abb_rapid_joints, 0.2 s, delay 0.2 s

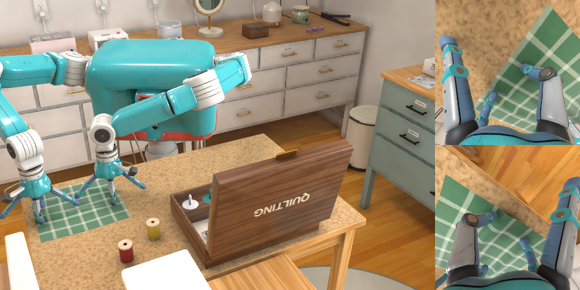R joints 102 57 -107 92 -72 65 29, 516 -256 13, 0 0 -100, -95 -32 0, 61, tips 0 -32 124, 97 0 108, 0 42 124, -96 0 109. L joints 109 11 -95 75 -71 70 99, 424 -81 13, 0 -1 -100, 95 32 0, 58, tips 0 37 124, 93 0 112, 0 -34 123, -96 0 108. Torso joints 341. Base. Camera 1482 256 794, -87 -2 -50, -3 100 0
T_ROB_R: MoveAbsJ [102.2,57.3,-106.6,91.6,-72.1,65.5,28.7], vmax, fine, tool0;
T_ROB_R: g_MoveTo 60.8;
T_ROB_R: Set_thumb [0.0,-32.4,124.0];
T_ROB_R: Set_index [96.6,0.0,108.2];
T_ROB_R: Set_middle [0.0,41.8,123.5];
T_ROB_R: Set_ring [-96.0,0.0,108.8];
T_ROB_L: MoveAbsJ [108.7,11.1,-95.1,75.0,-71.3,70.1,99.3], vmax, fine, tool0;
T_ROB_L: g_MoveTo 58.1;
T_ROB_L: Set_thumb [0.0,37.5,123.9];
T_ROB_L: Set_index [92.6,0.0,111.8];
T_ROB_L: Set_middle [0.0,-34.0,123.5];
T_ROB_L: Set_ring [-96.4,0.0,108.1];
Set_torso [340.8];
Set_base [0.0,0.0,0.0];

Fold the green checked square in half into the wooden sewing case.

T_ROB_R: MoveAbsJ [101.9,57.2,-106.7,91.5,-72.2,65.3,28.8], vmax, fine, tool0;
T_ROB_R: g_MoveTo 31.8;
T_ROB_R: Set_thumb [0.0,-17.4,119.4];
T_ROB_R: Set_index [92.0,0.0,112.3];
T_ROB_R: Set_middle [0.0,23.2,119.4];
T_ROB_R: Set_ring [-92.5,0.0,111.8];
T_ROB_L: MoveAbsJ [108.4,11.0,-95.1,74.7,-71.1,70.2,98.9], vmax, fine, tool0;
T_ROB_L: g_MoveTo 40.8;
T_ROB_L: Set_thumb [0.0,36.2,123.8];
T_ROB_L: Set_index [96.9,0.0,107.6];
T_ROB_L: Set_middle [0.0,-27.9,123.0];
T_ROB_L: Set_ring [-96.2,0.0,108.7];
